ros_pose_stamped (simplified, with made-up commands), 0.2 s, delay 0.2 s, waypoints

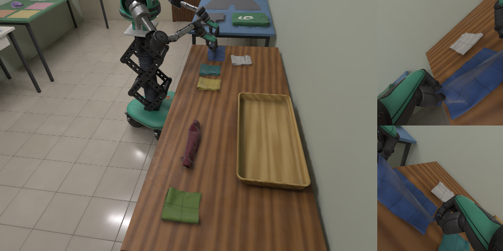R 502 -84 868, 7 1 -100, 98 19 7, 0, tips 15 48 120, 22 56 125, 4 51 123, -12 51 122, -28 52 109. L 505 147 866, 6 0 -100, -99 9 -6, 0, tips 15 -41 125, 25 -48 125, 4 -49 126, -13 -47 121, -28 -48 109. Base. Camera 607 -1836 1680, -13 74 -66, 99 14 -3
right_pose: {position: {x: 0.5017, y: -0.0838, z: 0.8677}, orientation: {x: 0.636, y: 0.771, z: 0.026, w: 0.022}}
right_gripper: {position: 0.0000}
right_thumb: {thumb_x: 0.0153, thumb_y: 0.0482, thumb_z: 0.1203}
right_index: {index_x: 0.0220, index_y: 0.0559, index_z: 0.1252}
right_middle: {middle_x: 0.0040, middle_y: 0.0515, middle_z: 0.1228}
right_ring: {ring_x: -0.0121, ring_y: 0.0510, ring_z: 0.1219}
right_little: {little_x: -0.0275, little_y: 0.0523, little_z: 0.1094}
left_pose: {position: {x: 0.5050, y: 0.1468, z: 0.8661}, orientation: {x: -0.672, y: 0.740, z: -0.021, w: 0.020}}
left_gripper: {position: 0.0000}
left_thumb: {thumb_x: 0.0146, thumb_y: -0.0413, thumb_z: 0.1250}
left_index: {index_x: 0.0248, index_y: -0.0477, index_z: 0.1248}
left_middle: {middle_x: 0.0042, middle_y: -0.0492, middle_z: 0.1265}
left_ring: {ring_x: -0.0128, ring_y: -0.0471, ring_z: 0.1214}
left_little: {little_x: -0.0280, little_y: -0.0485, little_z: 0.1091}
base: {forward: 0.0000, left: 0.0000, turn_left: 0.000}

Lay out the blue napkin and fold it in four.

right_pose: {position: {x: 0.5176, y: -0.0837, z: 0.8523}, orientation: {x: 0.635, y: 0.772, z: 0.027, w: 0.023}}
right_gripper: {position: 0.0001}
right_thumb: {thumb_x: 0.0177, thumb_y: 0.0591, thumb_z: 0.1153}
right_index: {index_x: 0.0201, index_y: 0.0440, index_z: 0.1203}
right_middle: {middle_x: 0.0042, middle_y: 0.0507, middle_z: 0.1223}
right_little: {little_x: -0.0274, little_y: 0.0527, little_z: 0.1094}
left_pose: {position: {x: 0.5209, y: 0.1466, z: 0.8502}, orientation: {x: -0.672, y: 0.740, z: -0.023, w: 0.020}}
left_thumb: {thumb_x: 0.0177, thumb_y: -0.0661, thumb_z: 0.1141}
left_index: {index_x: 0.0197, index_y: -0.0354, index_z: 0.1198}
left_middle: {middle_x: 0.0048, middle_y: -0.0407, middle_z: 0.1222}
left_ring: {ring_x: -0.0127, ring_y: -0.0479, ring_z: 0.1212}
left_little: {little_x: -0.0279, little_y: -0.0491, little_z: 0.1091}
base: {forward: 0.0000, left: 0.0002, turn_left: 0.000}
